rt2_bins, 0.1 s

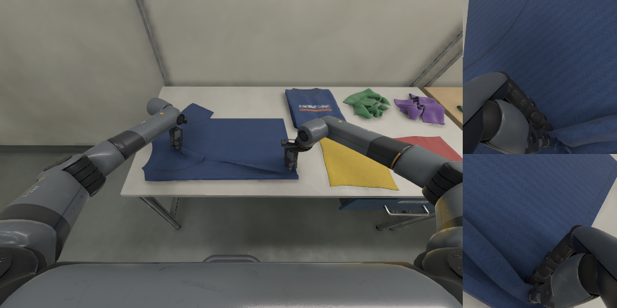R 515 -253 850, -49 0 -87, 87 0 -49, 0, tips 15 37 125, 24 52 125, 6 54 126, -13 48 121. L 625 251 855, -50 0 -87, -87 -1 50, 0, tips 15 -39 124, 24 -50 125, 6 -51 125, -13 -48 121. Base. Head 0 55. Camera 122 0 1507, 57 0 -82, 0 -100 0

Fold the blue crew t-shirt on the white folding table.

0 129 128 128 128 128 128 255 128 128 128 128 128 128 128 128 128 128 128 128 129 128 128 128 128 128 255 128 128 128 128 128 128 128 128 128 128 128 128 128 128 128 128 128
